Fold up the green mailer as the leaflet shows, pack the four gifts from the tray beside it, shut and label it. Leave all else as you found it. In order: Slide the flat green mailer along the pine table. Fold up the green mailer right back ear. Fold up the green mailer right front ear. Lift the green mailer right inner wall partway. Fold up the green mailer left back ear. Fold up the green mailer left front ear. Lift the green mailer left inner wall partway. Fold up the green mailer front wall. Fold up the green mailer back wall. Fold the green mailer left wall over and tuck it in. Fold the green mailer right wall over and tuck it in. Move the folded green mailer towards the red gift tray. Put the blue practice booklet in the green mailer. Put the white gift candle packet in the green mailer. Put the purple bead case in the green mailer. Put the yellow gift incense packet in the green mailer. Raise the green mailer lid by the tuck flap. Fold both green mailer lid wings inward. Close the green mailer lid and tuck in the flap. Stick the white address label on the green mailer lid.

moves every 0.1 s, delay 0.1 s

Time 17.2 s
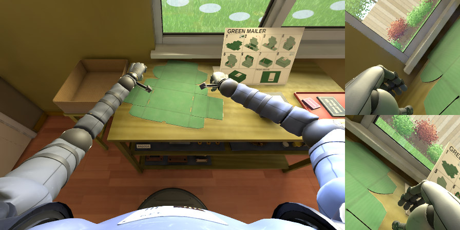C554 R554637398502593537505463593030t515525624i521569625m504569625r488570622l473572609e604590295 L454637420493578562467556425030t515475624i521431625m504431626r488430622l473428609e420608298 E500554

hold
R500502500 L500501500
R499508500 L499508500
R499515500 L498515500
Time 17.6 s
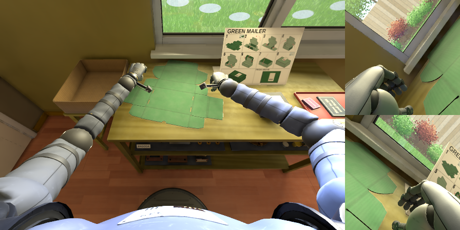C554 R554639398502593537505463593030t515525624i521569625m504569625r488570622l473572609e603591295 L453638420493578562467556424030t515475624i521431625m504431626r488430622l473428609e420608298 E500554

R499516500 L498516500
R499514500 L498514500
R499511500 L499511500
R499509500 L500509500
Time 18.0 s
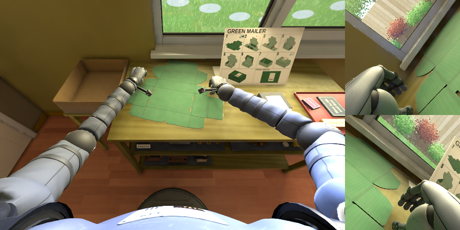C554 R554645398502593537505462593029t515525624i521569625m504569625r488570622l473572609e601594295 L453644421493578562467557425030t515475624i521431625m504431626r488430622l473428609e423610297 E500554

R500506500 L500506500
hold
hold
Rt501497501 Lt501503501 B499500500
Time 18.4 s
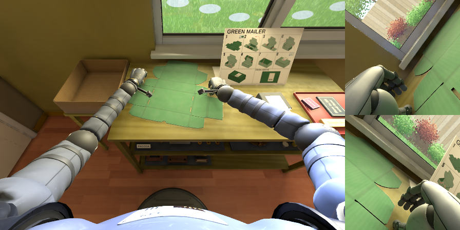C554 R554646398502593538505462593028t515526624i521569625m504569625r488570622l473572609e601594295 L453645421493578562467557425028t514473624i521431625m504431626r488430622l473428609e424610298 E500554

Lt502504501 B491500500
Rt501496501 Lt502505501 B477500500
Rt500493501 Lt503508501 B468500500
Rt500488502 Lt503511502 B471500501
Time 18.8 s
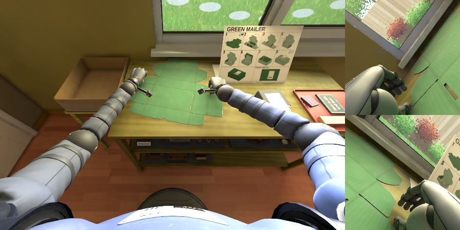C554 R554646398502593537505463593023t516531623i521569625m504569625r488570622l473572609e601594295 L453645421493578562467557425024t514470623i521431625m504431626r488430622l473428609e424610297 E500554

Rt499487502 Lt502511502 B484500501
Rt499490502 Lt501508501
Lt501507501
hold
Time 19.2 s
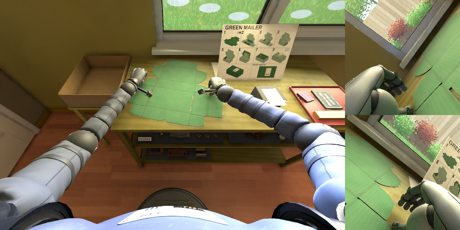C554 R553645398502593538505462592032t514522625i521569625m504569625r488570622l473572609e601594295 L453645421493578562467557425030t515476624i521431625m504431626r488430622l473428609e424610298 E500554

Lt501507501
L499506501
Rt501496500
Rt501497500
hold
Rt501498500
R500502502t501498501 L500502502
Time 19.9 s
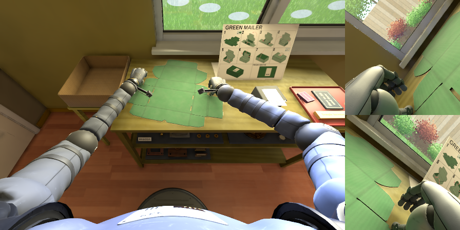C554 R554645398502593537505463593032t515522624i521569625m504569625r488570622l473572609e601594296 L453644421493578562467557425030t515475624i521431625m504431626r488430622l473428609e424610298 E500554

R497504502t501499501 L501503500
R493506503500499500500 L501505497500499500500
R492507497500498500500t501500500 L499506490500498500500
R493506491500497500500 L497505483499497500500
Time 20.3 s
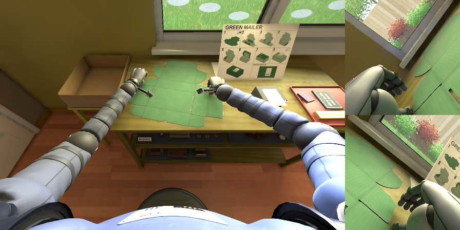C554 R551645398502593537504463593029t513526624i521569625m504569625r488570622l473572609e600595296 L453645419492578562468557425030t514475624i521431625m504431626r488430622l473428609e424612296 E500554

R494505487500496500500t503496501 L494505477499496500500
R494504484500496500500 L492504472500496500500t502508502
R494503482500496500500t503492502 L492504469500496500500
R494503481500495500500 L492504469499496500500t502509502
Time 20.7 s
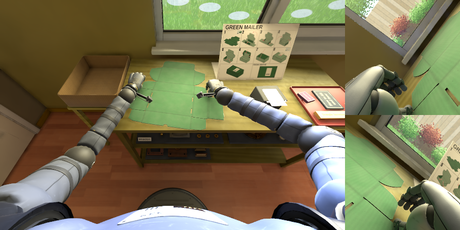C554 R549646392500593538498462593026t514529624i521569625m504569625r488570622l473572609e604595292 L451645407489578562472557423028t515474625i521431625m504431626r488430622l473428609e420621284 E500554

R492504481499495500500t503490501 L492504470499495500500
R492504481499496500500t503490501 L492504470499495500500t502510501
R491504481500496500500e508499493 L492505470499496500500t502510501
R490504481500496501500t503490501 L491504470499496500500
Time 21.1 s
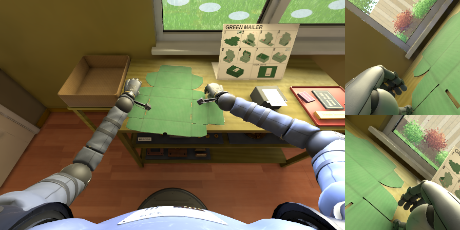C554 R546645384497593538492462592027t515527624i521569625m504569625r488570622l473572609e607595289 L447644394485578561477557421029t514474625i521431625m504431626r488430622l473428609e418627272 E500554

R490504481499496501500t503489501 L491504470499496500500t503511501
R490504481499497500500 L491504471499497500500
R490505481499497500500t504490502 L490504471499497500500e491505473
R489505482499497500500t504490502 L489505470499497500500t503511500e491504472
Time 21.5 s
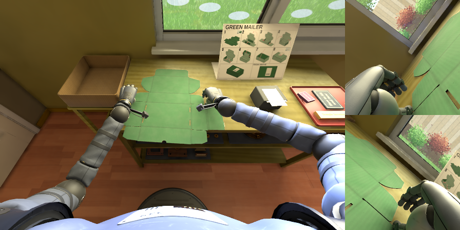C554 R542645376495593537487462592029t514525624i521569625m504569625r488570622l473572609e610595286 L443644382482578560481557420029t515475625i521431625m504431626r488430622l473428609e415630260 E500554

R490505483499497500500 L490505471499497500500e493504471
R491505485 L490505472499497500500
R493505487499499501500 L491504476499497500500
R493505489500498501500t504489501 L493504482
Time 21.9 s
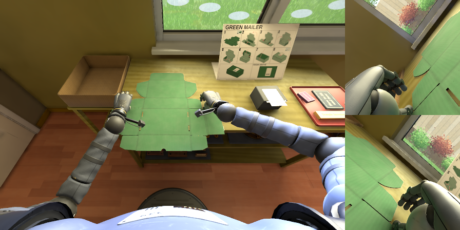C554 R539645370494593537485462591029t515525624i521569625m504569625r488570622l473572609e611596284 L439644370479578559484557419030t516475624i521431625m504431626r488430622l473428609e412631249 E500554

R495505492 L496504489t501511502
Rt504489501
R499505498499500500500
Lt500511502
R498504498t504485501i500503500m500503500r500503500l500503500 L499504500t500515501i500497500m500497500r500497500l500497500
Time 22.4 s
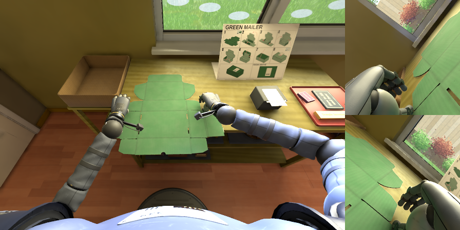C554 R538645369493592537484462591029t515525624i521569625m504569625r488570622l473572609e611596283 L438644367479578559485557419030t516475624i521431625m504431626r488430622l473428609e411631246 E500554

R498496498t504476500i500510500m500510500r500510500l500509500 L499496500t500524500i500490500m500490500r500490500l500491500
R498486498t504475500 L499486499t500525499
R500476500501498500500t503480499l500506500 L503479497498501500500t500521499l500494500
R501470502503495500500t499498500 L508477494496503500500
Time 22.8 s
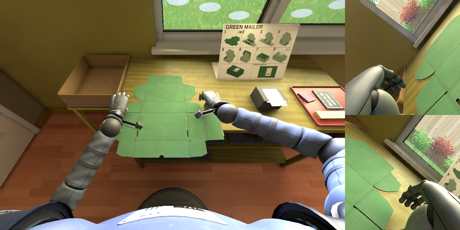C554 R538639368493593537482462591062t519501624i521579625m504579625r488579622l473581609e613593283 L438639366479579557484555418062t516498624i521421625m504421626r488421622l472419609e409630248 E500554

R501476502505491501500t496510500 L515483488492505499500t499494500
R501487503507487502500t496514500 L521492482488508499500t499487501
R502495504508484502500 L524497480487510499500t500486500
R503499503508484502500 L525499479486510498500
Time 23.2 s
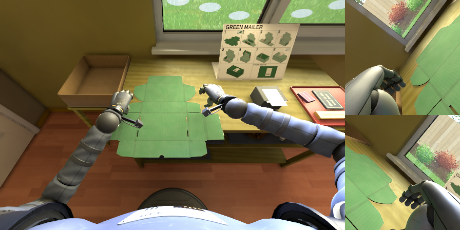C554 R538632370484588544467453582052t515512624i521579625m504579625r488580622l473582609e617589280 L447635359486588546476542413054t515490625i521421625m504421626r488420622l472418609e403627252 E500554

R503500503508484502500 L526499479485510498500t500496500
R502501504508484502500 L525499479485510499500
R502501504508485502500 L525499479485510499500
R502501503508485503500 L526499479485510498500
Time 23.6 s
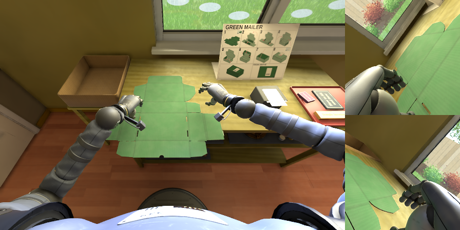C554 R538632371470582549451443566050t515514624i521579625m504579625r488580622l473582609e620588277 L458635349494596527463523410050t515486625i521421625m504421626r488420622l472418609e402624259 E500554

R502501503508484502500 L526500480486510498500
R502501504508484502500 L526500480486510498500
R501500505508484502500 L523502482487509499500
R501501504508484502500 L520506484488507499500
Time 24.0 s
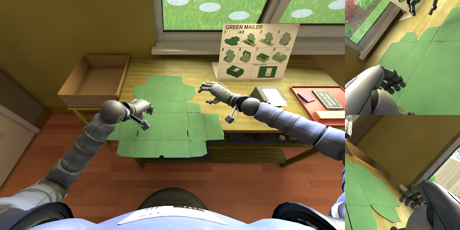C554 R539632373456575549439434544050t515514624i521579625m504579625r488580622l473582609e619589278 L470635339498600507450505414050t515486625i521421625m504421626r488420622l472418609e406624266 E500554

R502501504508484502500e490509508 L514513489492505499500
R502500504508484502500e489508509 L507521495496503499500
R501502504507484502500 L501523498
R501503505508485502500 L499521499
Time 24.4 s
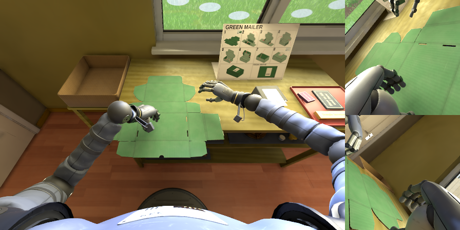C554 R539633375442567546433428520050t515514624i521579625m504579625r488580622l473582609e614592283 L474643336500600499445499416050t515486625i521421625m504421626r488420622l472418609e407625265 E500554

R500509504507487502500 L500517500
R500517503505489501500 L500515500
R500520501503493501500 L500511500m500499500
R499520501
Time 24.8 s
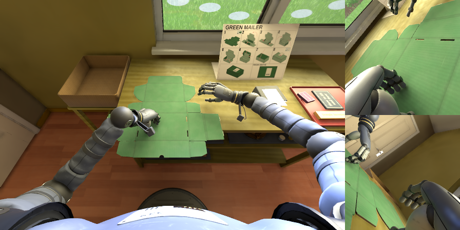C554 R539638376433562541433426502050t515514624i521579625m504579625r488580622l473582609e605596290 L474647336500600500446500416049t515486624i521422625m504422625r488420622l472418609e407626264 E500554

R499514501
L499511499i500498501m500498501
Lt500499500m500497501
Li501497501
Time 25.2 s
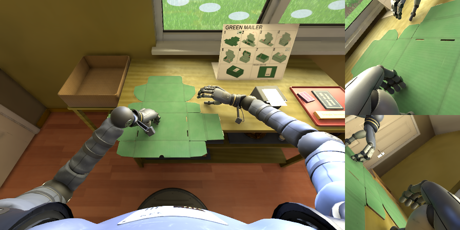C554 R539642376433562541433426502050t515514624i521579625m504579625r488580622l473582609e603598290 L474647337500600500446500416049t515486624i521422625m504422625r488420622l472418609e407626264 E500554

hold
Lt500499500
R499501502 Li501496500m500497500
R499501503 Lt500498500
R500502503 Lm500497501
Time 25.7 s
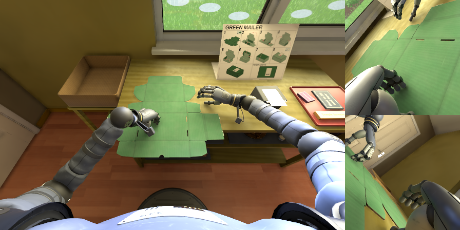C554 R538642377433562541433426502050t515514624i521579625m504579625r488580622l473582609e603598291 L474647336500600500446500416050t515486624i521422625m504420625r488420622l472418609e407626264 E500554

Li501496501
hold
hold
L499511499502500501500m499498501
L500511498506500501500
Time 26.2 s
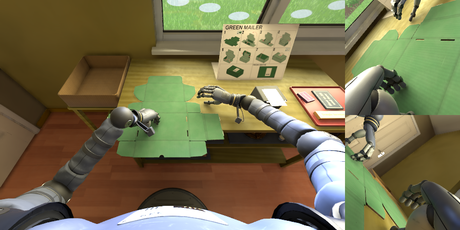C554 R539642377433562541433426502050t515515624i521579625m504579625r488580622l473582609e603598291 L474647336501600501446501416050t515486624i521422625m504420625r488420622l472418609e407626263 E500554

L500511497509500501500t500498501
L499511497510500501500t500498501i500495500
L499511498510500501500
R499501501 L499511499509500501500
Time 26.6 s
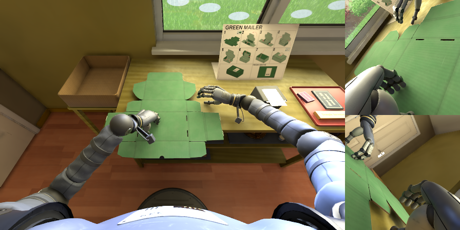C554 R539642377433562541433426502050t515515624i521579625m504579625r488580622l473582609e603598291 L474646336500599515446513417051t515485625i521420626m503420626r488420622l472418609e405627256 E500554

R493501499 L499512500505500500500i500497500
R487501497 Lm501499500
R484501496 Li500498500
R483501496500501500500 Li500499500
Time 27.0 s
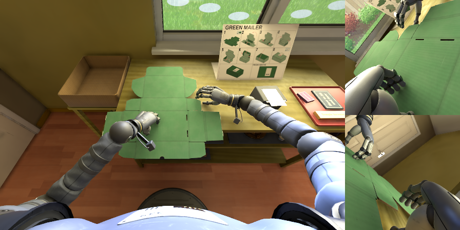C554 R535642376433562541433426502050t515514624i521579625m504579625r488580622l473582609e603599290 L474646336500598522446518418051t515486625i521419625m503420625r488420622l472418609e405628254 E500554

R484502496 Lm501500501
R487502496 Lt501499500
R488503496500500499500 L499512503495500501500
R489504496499500499500 L499512504490500500500i500500501
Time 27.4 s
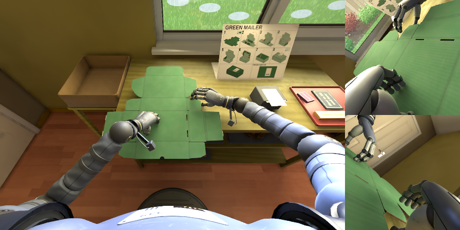C554 R528642373433562542433426503050t515514624i521579625m504579625r488580622l473582609e604600289 L474646336500598521446517418051t515486625i521419625m504420625r488420622l472418609e405627255 E500554

R491497497499499499500 L499512504488500500500
R491487497499498498500 L499512503488500500500
R487478498499498498500 L499512503489500500500i500500499
R483477498499498498500 L498512502492500501500m499500500
